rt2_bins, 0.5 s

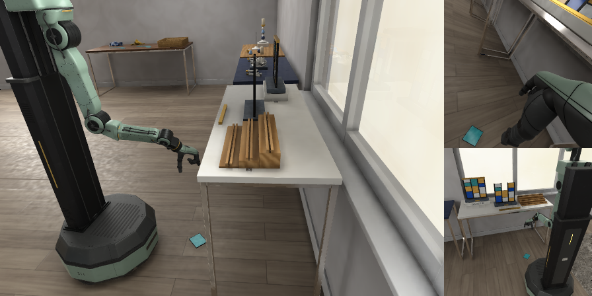R 524 164 575, 0 0 -100, 66 75 0, 67, tips 20 -2 149, 20 115 150, 8 53 90, -14 48 80. Base. Camera 1056 -1090 1381, -23 86 -46, 97 23 -5

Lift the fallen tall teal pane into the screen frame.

0 128 128 91 128 128 128 106 128 128 128 128 128 128 128 128 128 128 128 128 128 128 128
